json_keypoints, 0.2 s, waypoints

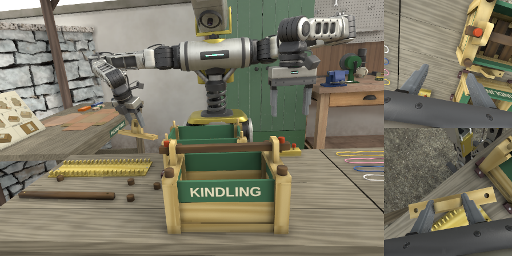R 218 -330 163, -35 15 -92, 44 90 -2, 50. L 488 201 257, 0 0 -100, 2 -100 0, 73. Base. Camera 1173 2 433, -95 -10 -30, -9 99 -7
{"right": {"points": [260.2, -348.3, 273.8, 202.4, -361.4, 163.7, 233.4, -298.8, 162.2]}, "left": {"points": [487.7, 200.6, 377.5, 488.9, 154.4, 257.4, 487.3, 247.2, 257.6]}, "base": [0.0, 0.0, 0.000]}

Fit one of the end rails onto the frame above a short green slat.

{"right": {"points": [267.0, -320.5, 304.7, 214.5, -314.2, 192.9, 254.9, -270.0, 192.5]}, "left": {"points": [487.8, 200.2, 377.5, 489.1, 154.9, 257.3, 487.2, 246.7, 257.7]}, "base": [-0.4, 0.0, -0.001]}
